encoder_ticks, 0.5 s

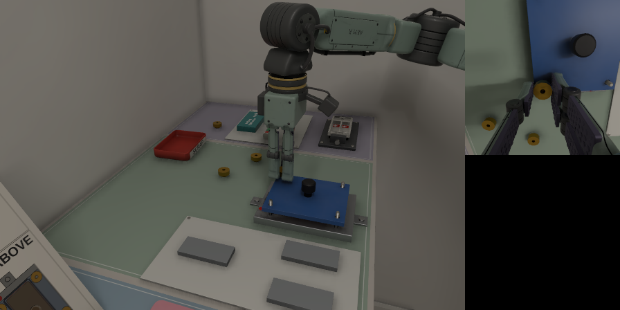R joints 56 94 -80 101 -84 99 -120, 726 -48 879, 0 0 -100, 24 97 0, 24. Torso joints 617. Camera 709 532 1204, 17 -87 -46, -98 -18 -3
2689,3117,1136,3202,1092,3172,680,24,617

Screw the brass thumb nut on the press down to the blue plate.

2693,3134,1122,3203,1106,3153,1097,20,617
